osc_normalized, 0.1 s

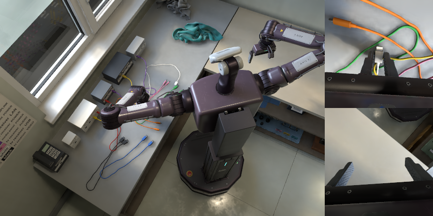R 329 -336 233, 0 0 -100, 0 100 0, 110. L 250 379 17, 0 0 -100, 24 97 0, 20. Base. Camera -473 310 1561, 43 -2 -90, -21 -97 -8

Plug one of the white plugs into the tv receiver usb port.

[0.000, 0.000, 0.000, 0.000, 0.000, 0.000, -1.00, -0.002, 0.001, 0.000, 0.000, 0.000, 0.000, 0.43, 0.000, 0.000, 0.000]
